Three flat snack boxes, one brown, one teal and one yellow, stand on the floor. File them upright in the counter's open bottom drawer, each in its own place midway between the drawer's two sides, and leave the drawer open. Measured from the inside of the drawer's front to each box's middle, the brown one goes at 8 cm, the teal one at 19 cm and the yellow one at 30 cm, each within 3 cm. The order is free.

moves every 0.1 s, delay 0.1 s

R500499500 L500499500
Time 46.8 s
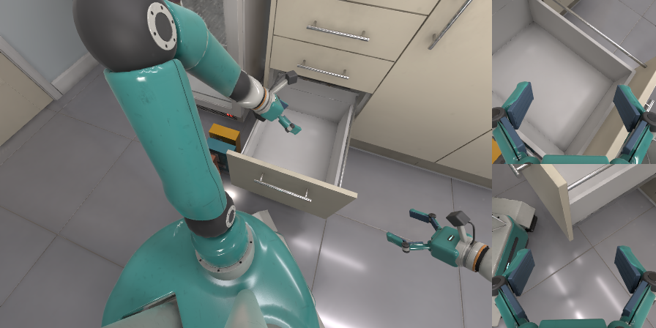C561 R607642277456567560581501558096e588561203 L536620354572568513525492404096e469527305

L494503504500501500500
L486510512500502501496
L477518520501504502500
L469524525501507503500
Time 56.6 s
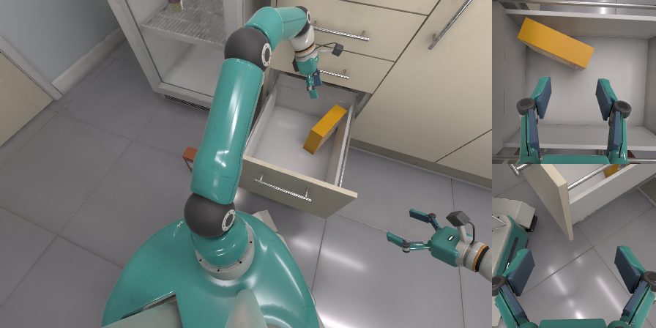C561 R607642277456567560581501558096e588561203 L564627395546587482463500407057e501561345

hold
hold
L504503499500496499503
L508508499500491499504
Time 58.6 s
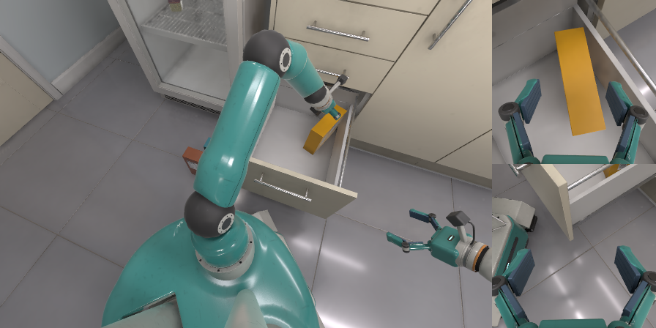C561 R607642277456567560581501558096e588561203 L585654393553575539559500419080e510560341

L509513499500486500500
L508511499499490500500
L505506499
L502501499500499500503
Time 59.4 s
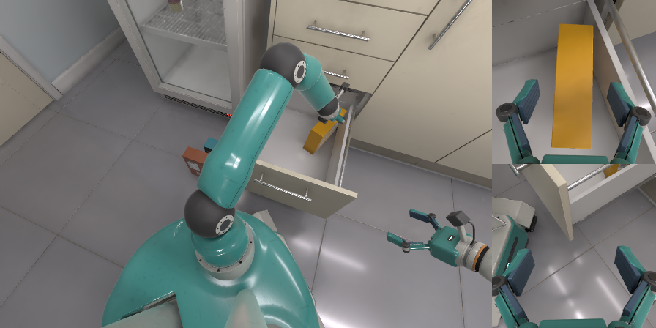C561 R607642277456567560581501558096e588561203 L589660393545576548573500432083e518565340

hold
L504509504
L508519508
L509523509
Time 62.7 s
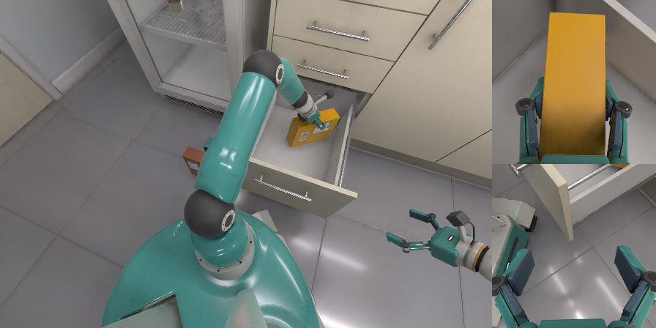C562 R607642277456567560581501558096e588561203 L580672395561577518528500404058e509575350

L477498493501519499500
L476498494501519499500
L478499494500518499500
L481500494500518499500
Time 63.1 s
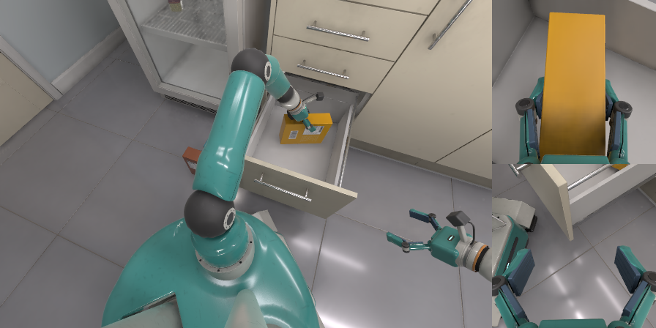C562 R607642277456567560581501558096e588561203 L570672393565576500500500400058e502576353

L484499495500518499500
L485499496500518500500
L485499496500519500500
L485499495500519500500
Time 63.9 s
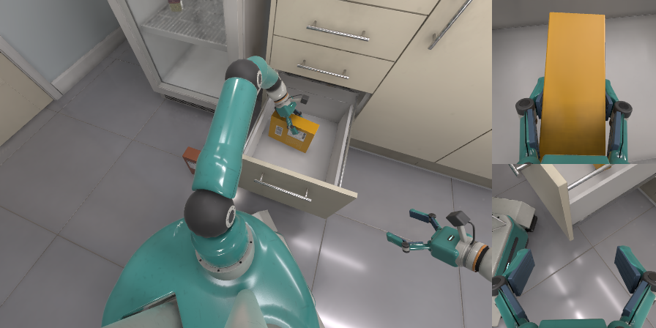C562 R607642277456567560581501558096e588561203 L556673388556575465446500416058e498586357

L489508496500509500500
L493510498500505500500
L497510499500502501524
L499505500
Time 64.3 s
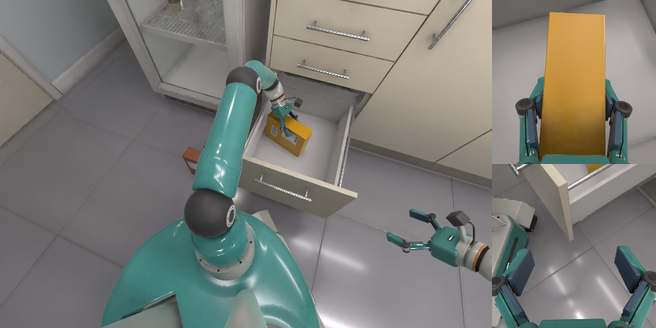C562 R607642277456567560581501558096e588561203 L551677387549575456433500425058e498592358

L500501500
hold
hold
hold
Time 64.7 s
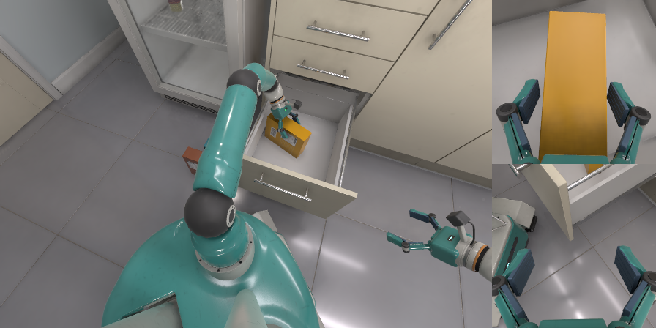C561 R607642277456567560581501558096e588561203 L551679387549575456433500426082e499593359

hold
hold
L502498498503500503500
L504498496506500506500
L505498496509500510500
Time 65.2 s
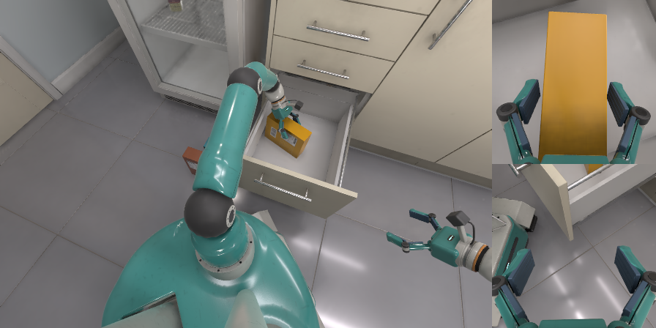C562 R607642277456567560581501558096e588561203 L552678386546578458433500426082e499592358

L505498496511500513500
L504497496513500513500
L504498496513500513500
L503499497512500514500
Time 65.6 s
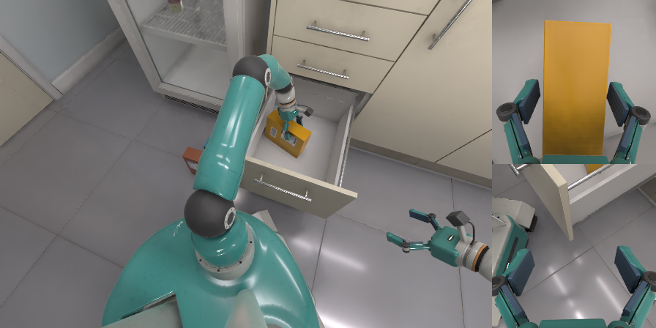C561 R607642277456567560581501558096e588561203 L553678385531591473433501426082e503581355

L503499497512500515500
L503499497512500514500
L503499497512500514500
L503498497512500514500
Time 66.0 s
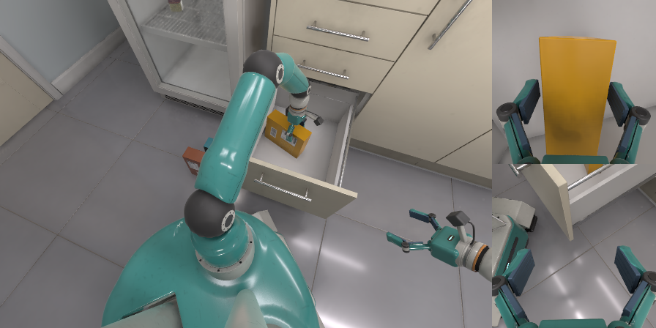C561 R607642277456567560581501558096e588561203 L555679383510599491433500426082e510575350

L503498497513500514500
L503499497513500514500
L503499497512500514500
L503499497512500514500
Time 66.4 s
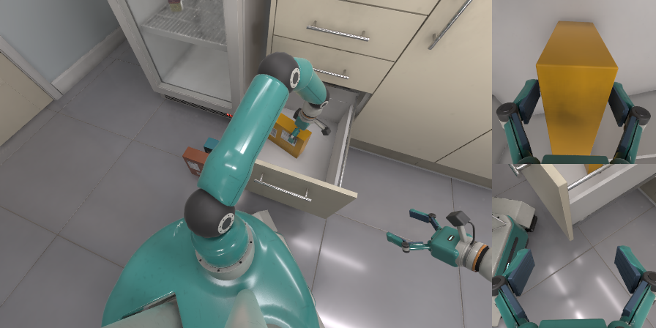C561 R607642277456567560581501558096e588561203 L556678382489599510433500426082e518573345

L503498498513500513500
L504498497513500513500
L504499497512500514500
L504500496512500514500
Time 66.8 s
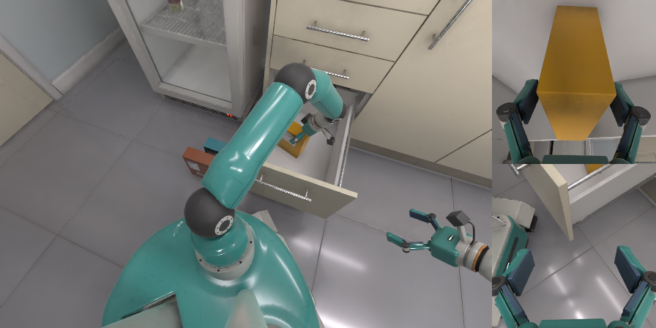C561 R607642277456567560581501558096e588561203 L558678381470591528433500426082e527576341

L504499495511500513500
L504499496509500510500
L503499497507500507500
L502499498
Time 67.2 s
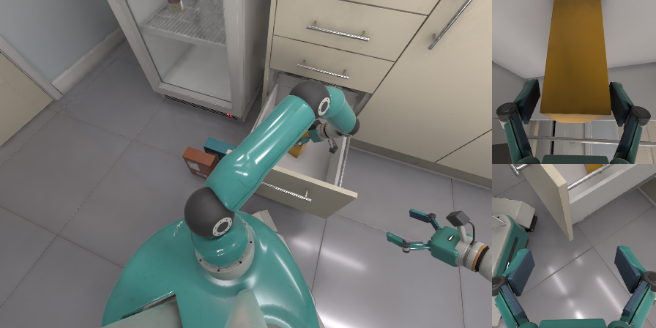C561 R607642277456567560581501558096e587561203 L560679379455579541433500426082e536583336

hold
hold
L500499500500500500474
hold
hold
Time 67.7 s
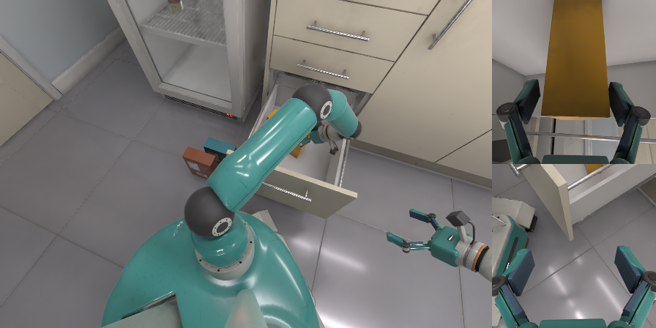C561 R607642277456567560581501558096e588561203 L560679379453578542433500426082e538585335

hold
hold
hold
hold
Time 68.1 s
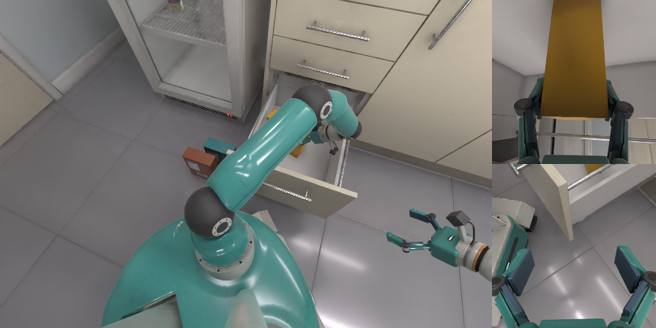C561 R607642277456567560581501558096e588561203 L560679379453578542433500426059e538585335

hold
L501493501498500497500
L503486502495500494500
L505479504492500491500
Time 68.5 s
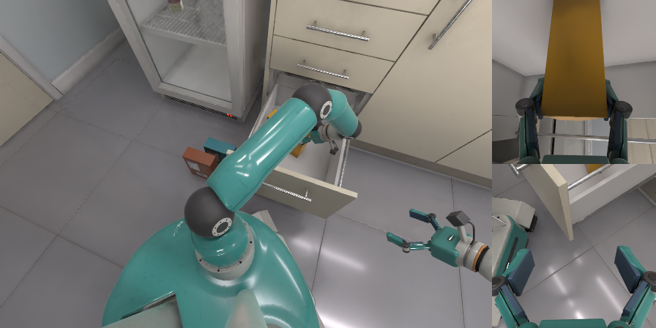C562 R607642277456567560581501558096e587561203 L560678379455579541433500426058e537584335

L507475506490499489500
L508474508490498488500
L510477509490497488500
L510480509490495488500
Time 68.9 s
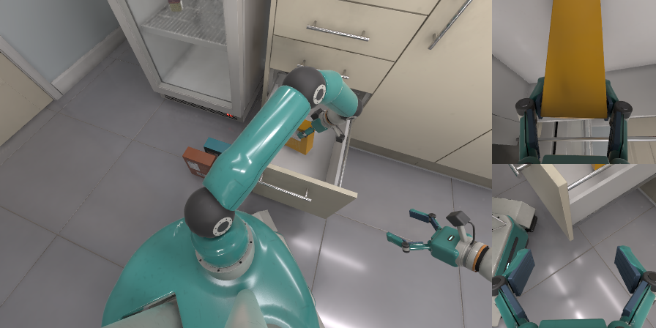C561 R607642277456567560581501558096e588561203 L564669381468590529434500425058e530575337

L511482509490495487500
L510483509491495487500
L509485509491494487500
L508487508491494488500
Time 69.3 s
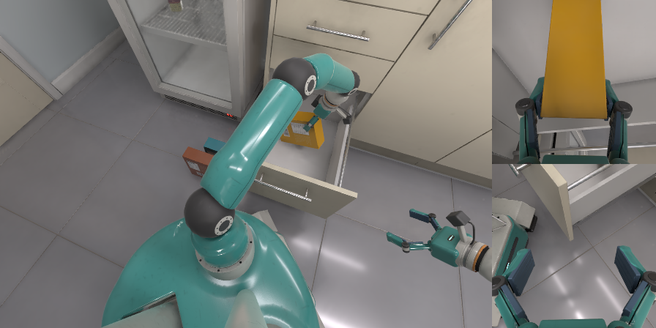C562 R607642277456567560581501558096e588561203 L568661385485598512440500420058e525573340

L507488508492495487500
L506489507492495487500
L504491507492495487500
L503493506493494486500
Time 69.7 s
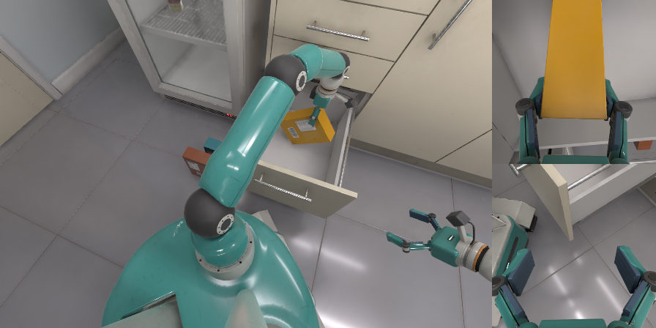C561 R607642277456567560581501558096e588561203 L572657389504600497447500415058e520573344

L501495506493494486500
L498497505493495486500
L496499505493495486500
L493500504493495486500
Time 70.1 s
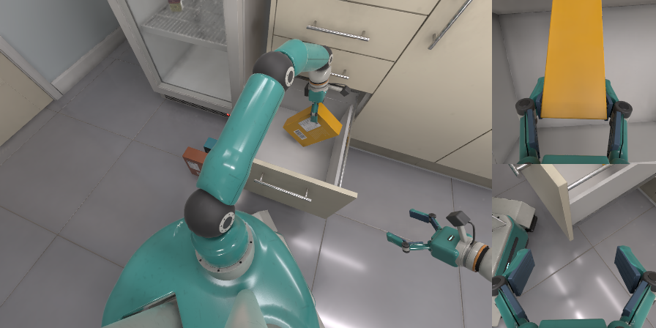C562 R607642277456567560581501558096e587561203 L572656391526596487454500411058e514574347

L491502504493495486500
L487505505494496486500
L483506506494497485500
L481507507494498485500
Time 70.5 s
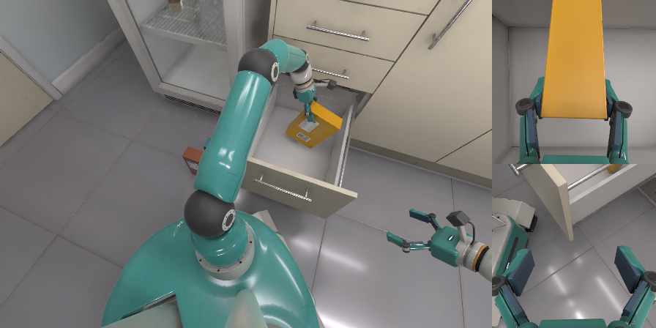C561 R607642277456567560581501558096e588561203 L568657393547586480461500408058e506575351

L480508507494499486500
L482508507495500488500
L484508506496500490500
L487507504497500492500
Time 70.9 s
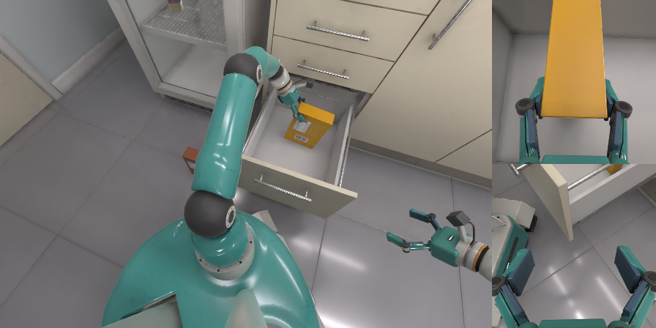C562 R607642277456567560581501558096e588561203 L560662397564572474463500407058e497582356

L490506503498500494500
L493504503498500496500
L494504502498500496500
L497501501
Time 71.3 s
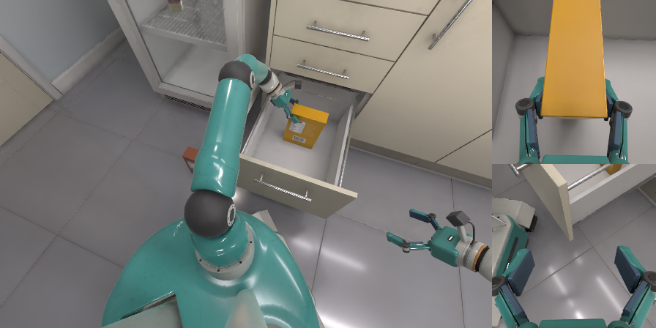C562 R607642277456567560581501558096e588561203 L556665398571565472463500407058e493588359

hold
L499498500
hold
L499498500500500500519
hold
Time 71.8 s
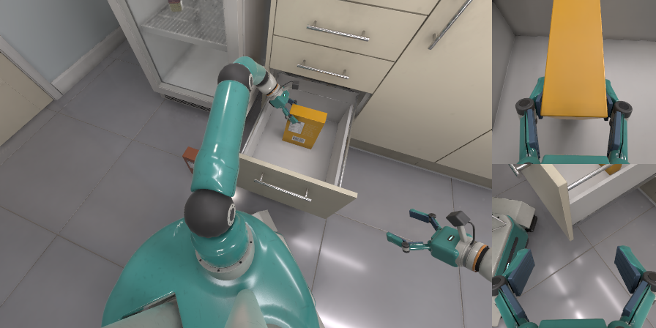C562 R607642277456567560581501558096e588561203 L555666399572563471463500407058e493589359

L500498500
hold
hold
hold
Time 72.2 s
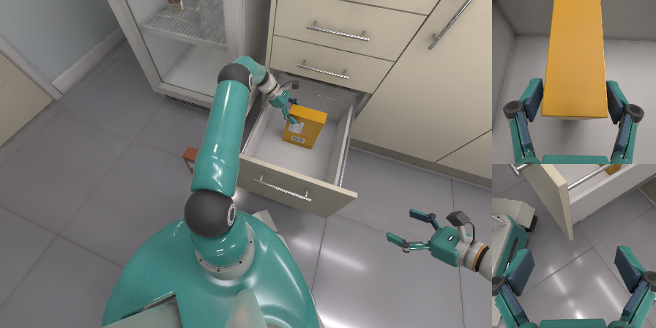C561 R607642277456567560581501558096e588561203 L555666399572563471463500407078e493589359

hold
hold
L500486500
L499471500
L492458500
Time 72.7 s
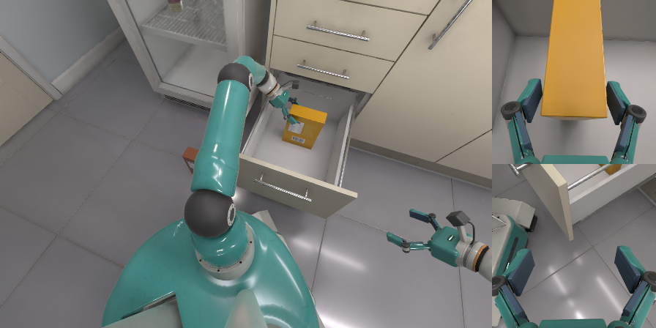C562 R607642277456567560581501558096e588561203 L555664399572563471463500407077e493588359

L483456501
L467469502501500502500
L453486503501500504500
L446497503501500505500
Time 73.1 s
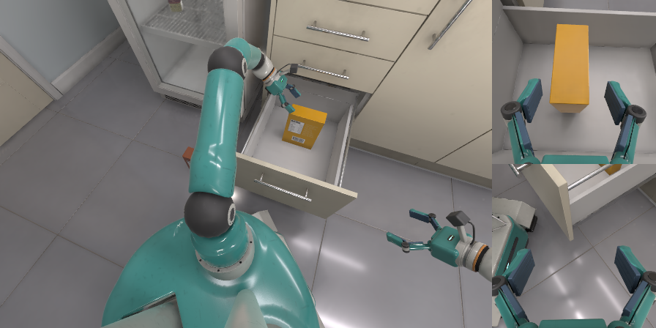C561 R607642277456567560581501558096e588561204 L547648400571564472463501407077e487575356

L445502503502500505500
L445506502503501506500
L445509499503501507497
L446513496502500508500
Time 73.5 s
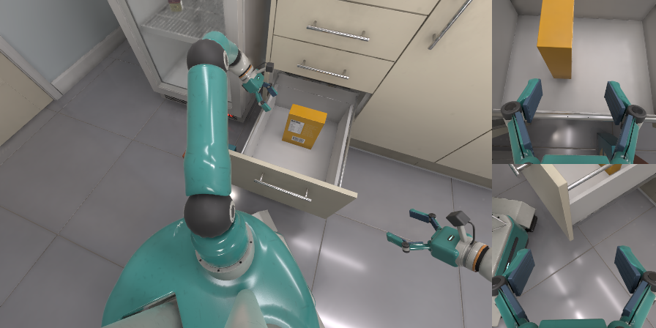C561 R607642277456567560581501558096e588561203 L523649401566570474463501407077e477571354

L448517494502500508500
L451521492503500508500
L452525489503500508500
L455529486503500508500
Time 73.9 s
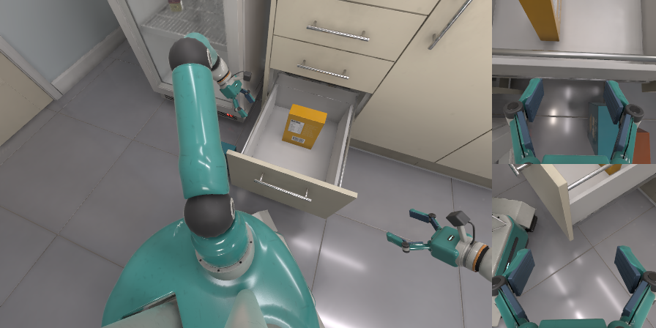C561 R607642277456567560581501558096e588561203 L500656399558579478463500407074e468570353

L459532484503500508500
L462534482503500507500
L465537480502500506500
L469539480501500505500
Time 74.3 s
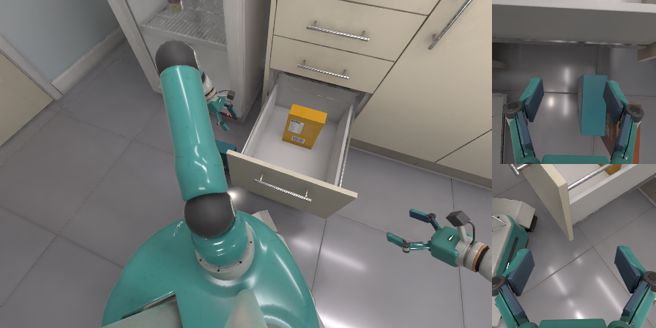C561 R607642277456567560581501558096e588561203 L481671392549585481463501407074e461571352

L474539482501500504500
L483534488501500503500
L492527494
L497515498
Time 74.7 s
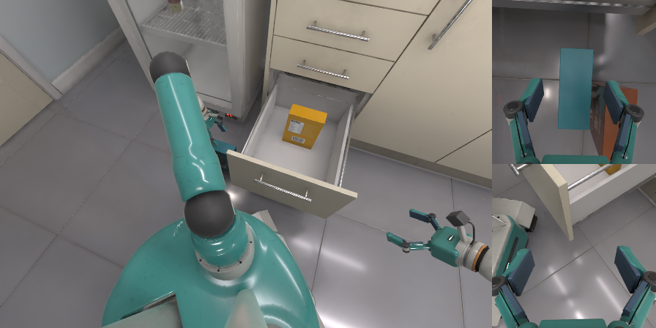C561 R607642277456567560581501558096e588561203 L470688384544588483464500407074e455579353

hold
hold
hold
L500510500
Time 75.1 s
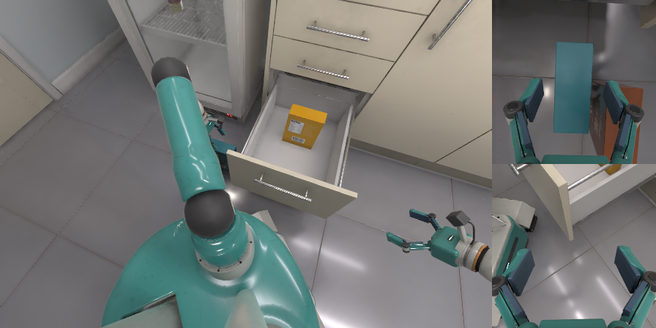C561 R607642277456567560581501558096e588561203 L469692384544588483464500407074e454582354

L499520500
L499523500
L500520501
L500520500
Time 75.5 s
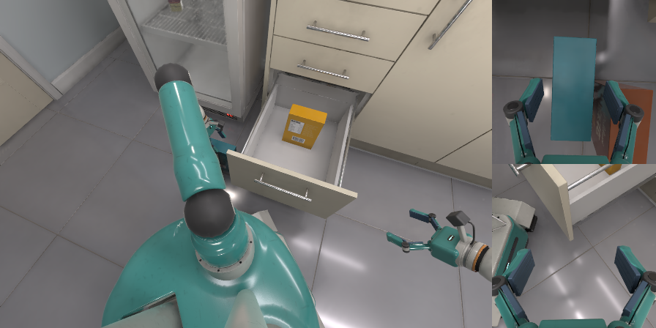C561 R607642277456567560581501558096e588561203 L469699384544588483464500407074e454588356

L500520500
L500519500
L500516499
L500509500
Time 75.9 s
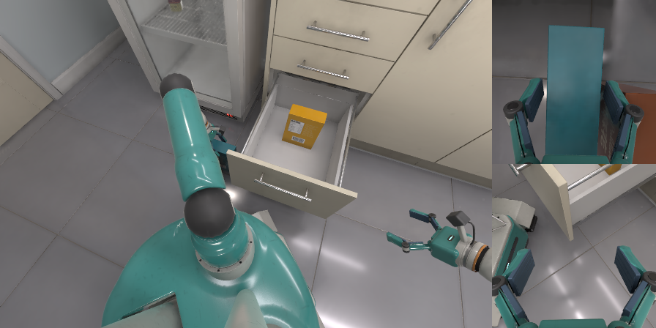C561 R607642277456567560581501558096e588561203 L469708384543588483463500407074e454596357

hold
hold
L500498499500500500482
hold
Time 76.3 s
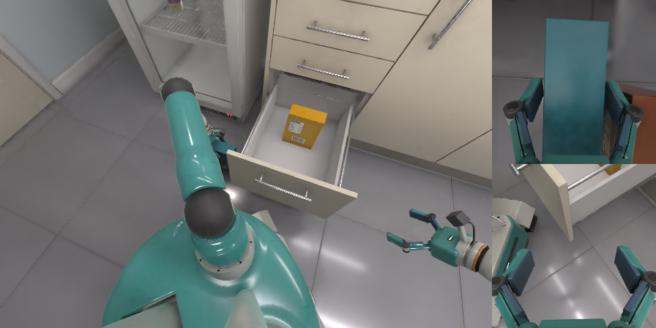C561 R607642277456567560581501558096e588561203 L469711384543588483464500407074e454598357

L500499500
hold
hold
hold
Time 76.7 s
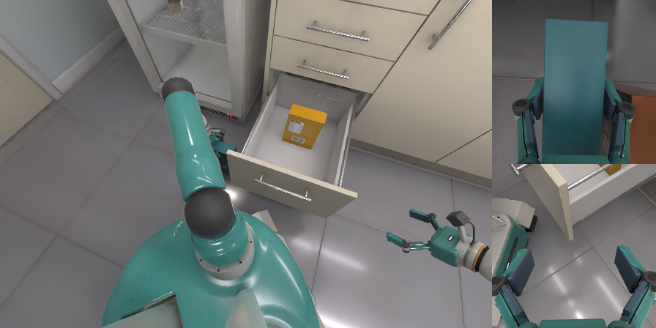C561 R607642277456567560581501558096e588561203 L469711384543588483464500407060e454598357

hold
hold
L500490500
L500479500
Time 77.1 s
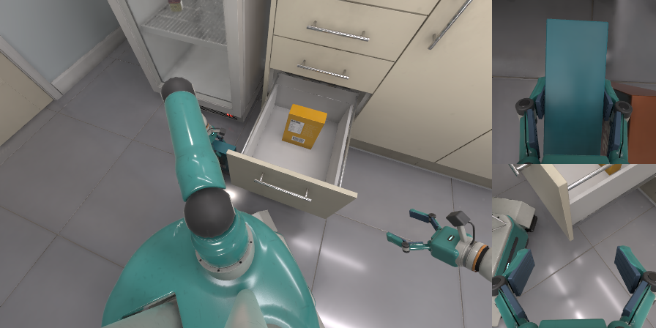C562 R607642277456567560581501558096e588561203 L469711384543588483464500407058e454598357

L501466501
L502457501
L505449502
L507446503
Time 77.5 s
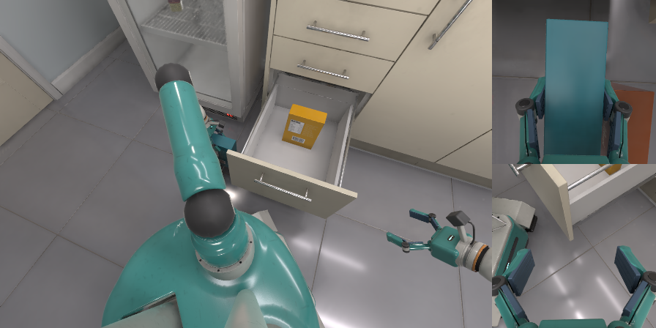C561 R607642277456567560581501558096e588561203 L470695384543589483464500407058e454587355

L509445503
L510446503
L510446503
L509446503
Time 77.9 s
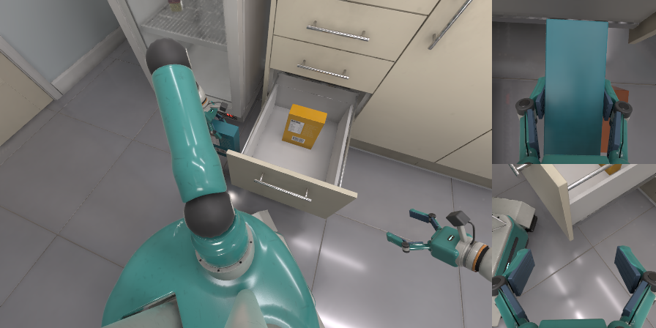C561 R607642277456567560581501558096e588561203 L474672385543589483464500407058e458568350

L510445503500501499500
L510446503
L509446504
L509446504
